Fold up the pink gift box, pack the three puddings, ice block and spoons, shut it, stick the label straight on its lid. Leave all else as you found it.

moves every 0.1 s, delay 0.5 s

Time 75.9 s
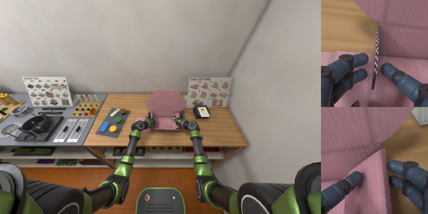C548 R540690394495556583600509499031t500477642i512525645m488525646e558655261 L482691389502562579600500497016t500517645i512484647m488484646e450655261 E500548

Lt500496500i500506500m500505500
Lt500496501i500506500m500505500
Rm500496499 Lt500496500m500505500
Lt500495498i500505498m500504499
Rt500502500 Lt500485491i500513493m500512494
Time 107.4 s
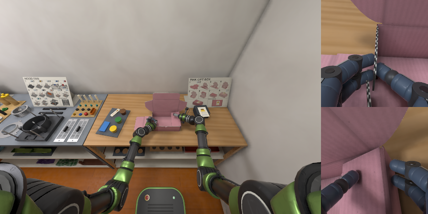C548 R540688396477567571594533500041t500470646i512528647m488529647e561653272 L482694390500544590600503498000t500508644i512494647m488494645e450656257 E500548

R498514502500500481500t500501499
R499511501500500486500
R499507501
Rt500501500
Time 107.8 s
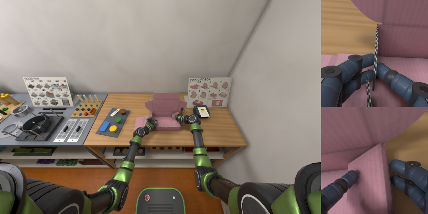C548 R539692397494571570600508500041t500470646i512528647m488528647e559653272 L482694390500544590600503498000t500508644i512494647m488494645e450656257 E500548

hold
hold
R501506501499500496500t500499500i500495500m500494500
R503509502499500492500
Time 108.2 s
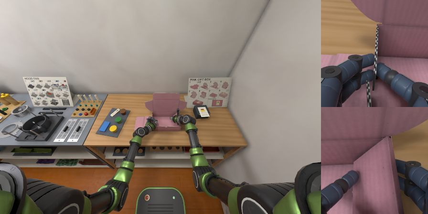C548 R539696397509571570599488500040t500471645i512528647m488528647e556652272 L482694390501544590600503498000t500508644i512494647m488494645e450656257 E500548

R503510502500500491500i500501500m500494500
R503507502500500492500i500502500m500494500
R503504501500500497500m500494500
R503501501500500501500m500494500
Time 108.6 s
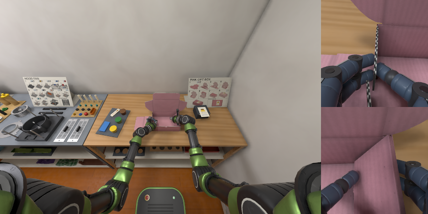C548 R539696397510571570599486500040t500471645i512528647m488528647e556652272 L482694390501544590600503498000t500508644i512494647m488494645e450656257 E500548

R504500501500500504500t500505499i500495499m500496498
R504500501500500506500t500518495i500486496m500488495
R505500501500500507500t500529489i500478493m500481491
R505501501500500508500t500527489i500480493m500480491
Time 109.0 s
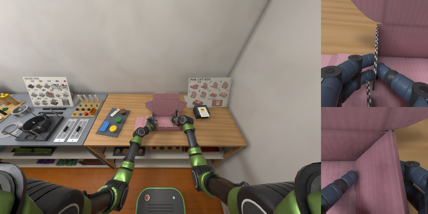C548 R540699397517570570597477500038t500470645i512528647m488521647e555652273 L482694390501544590600503498000t500508644i512494647m488494645e450656257 E500548

R504502501500500509500t500516494i500483495m500478492
R503502501500500509500t500510497i500484494m500478491
R502501501500500508500
R501501501500500507500t500515494i500485494m500478490
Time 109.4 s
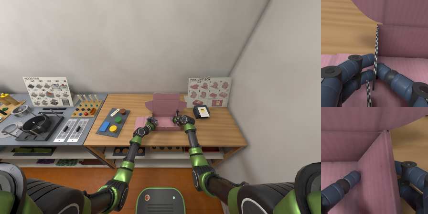C548 R541699397513571570598482500023t500478643i512520645m488516645e556652273 L482694390501544590600503498000t500508644i512494647m488494645e450656257 E500548

R500501501500500507500t500517493
R499502501500500506500
R499502502500500502500i500486494m500478489
R499502502500500499500
